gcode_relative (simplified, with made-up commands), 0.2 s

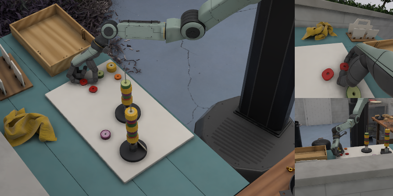R 610 -534 763, 32 27 -91, 64 -77 0, 18, tips 22 29 129, 23 80 131, 8 52 89, -13 49 80. Camera 1543 618 2275, -51 -43 -74, -64 77 -1

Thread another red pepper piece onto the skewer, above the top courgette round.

M100 (thumb) 0.6 -1.2 0.1
M100 (index) -0.4 1.3 -0.3
